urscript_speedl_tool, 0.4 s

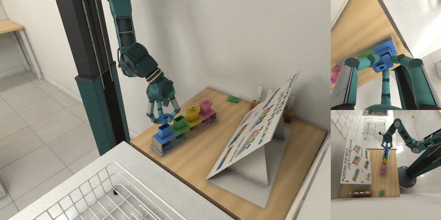R -34 494 635, 1 100 -4, -95 2 30, 32, tips 0 -26 152, 18 11 151, -22 13 152. Base. Camera 1549, -3 59 81, 100 5 0

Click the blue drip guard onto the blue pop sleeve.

speedl(in_tool([0.004, 0.003, 0.018, 0.00, -0.05, 0.05]), a=5)
rq_move(224)
set_thumb([-0.003, -0.010, 0.002])
set_index([0.017, 0.008, 0.008])
set_middle([-0.012, 0.007, 0.005])
set_base([0.000, 0.000, 0.000])
